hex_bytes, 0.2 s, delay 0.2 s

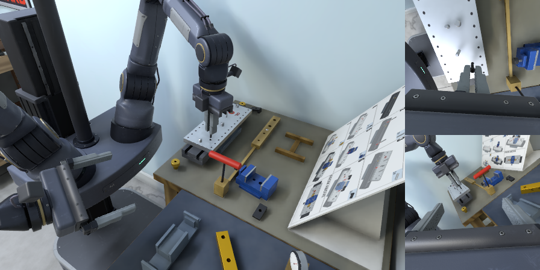R -161 398 369, 78 17 60, 50 40 -77, 110. L 32 445 622, 0 100 1, 62 1 -78, 8. Base. Camera 547, 1 60 80, 100 -2 0

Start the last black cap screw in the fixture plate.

8008008008008008000007FF8038367F47FB800FFF800800800
